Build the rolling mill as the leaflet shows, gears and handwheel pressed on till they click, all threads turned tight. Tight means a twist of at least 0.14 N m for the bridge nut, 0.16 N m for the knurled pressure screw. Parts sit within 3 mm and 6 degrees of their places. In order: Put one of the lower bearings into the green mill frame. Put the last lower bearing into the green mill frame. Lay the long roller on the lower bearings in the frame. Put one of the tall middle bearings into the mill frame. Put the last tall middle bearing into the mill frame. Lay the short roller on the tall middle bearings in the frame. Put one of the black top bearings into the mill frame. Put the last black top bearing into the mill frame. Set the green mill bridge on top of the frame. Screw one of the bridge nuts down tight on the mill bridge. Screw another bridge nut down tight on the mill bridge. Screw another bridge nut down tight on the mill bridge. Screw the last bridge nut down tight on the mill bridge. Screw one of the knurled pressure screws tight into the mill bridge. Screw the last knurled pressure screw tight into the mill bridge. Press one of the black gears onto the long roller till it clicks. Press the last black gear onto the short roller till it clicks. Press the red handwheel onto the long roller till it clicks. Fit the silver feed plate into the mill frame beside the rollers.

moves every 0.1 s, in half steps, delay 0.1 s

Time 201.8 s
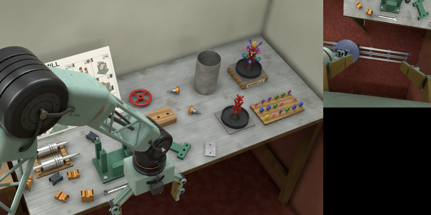C548 R505827443500600500590500544176e450650393

hold
R510486500500504500500
R526464502500512500500
R539446504500518500500
R548436505500520500500
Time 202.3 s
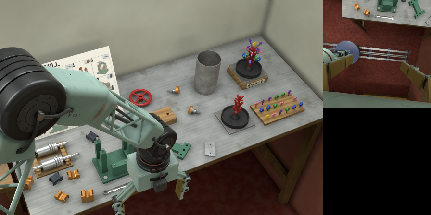C548 R508822443500600500592500539176e449650391

R542444504500516500500
R531460503500512500500
R517480503499508498500
R506494501
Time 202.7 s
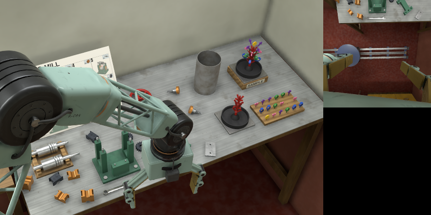C548 R516811444500600501596500528176e448648387

hold
R500500500500500500500
hold
hold
B500499502
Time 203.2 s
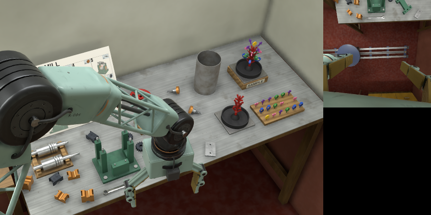C548 R517811444500600500596500527176e448648387

B500496507
B500493513
B500489520
B500485527
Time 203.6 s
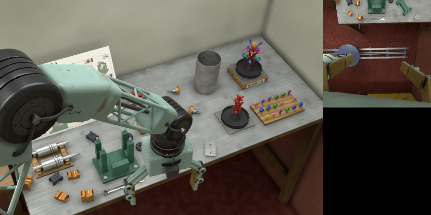C548 R516811447500600500596500529176e448648389

B499481533
B498477539
R502500499 B497473545
B496469551
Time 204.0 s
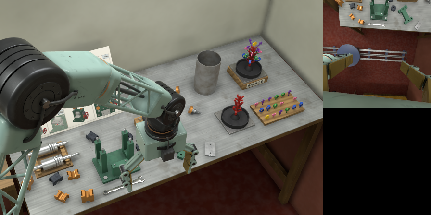C548 R512810461500600500592500538176e450648397

B495464557
B492461561
B489457565
B487454569
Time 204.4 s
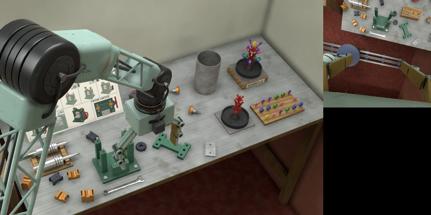C548 R503811484501600500584500554176e453648411

B483451573
B478449577
B474448579
B471447581
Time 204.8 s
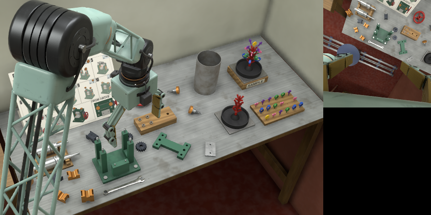C548 R491811509501600499571500571176e458648427

B467448582
B462450584
B459451584
B456453584
